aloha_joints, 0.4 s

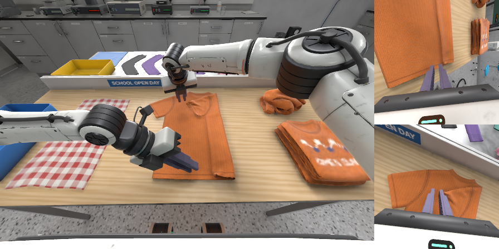R joints 101 -3 -112 58 -94 66 -128, 648 25 50, 45 -3 -89, 19 -97 13, 14. L joints 81 46 -88 135 82 -51 89, 303 -14 54, 1 -64 -77, 1 -77 64, 15. Torso joints 260. Base. Head 0 49. Camera 148 0 427, 66 0 -75, 0 -100 0
[1.408, 0.810, -1.536, 2.365, 1.439, -0.894, 1.558, 0.12, 1.764, -0.061, -1.947, 1.007, -1.639, 1.150, -2.230, 0.11, 0.260, 0.000, 0.000, 0.000, -0.002, 0.851]

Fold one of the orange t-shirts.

[1.484, 0.852, -1.488, 2.343, 1.602, -0.995, 1.479, 0.12, 1.840, 0.017, -1.911, 1.134, -1.618, 1.179, -2.170, 0.11, 0.260, 0.000, 0.000, 0.000, 0.001, 0.851]
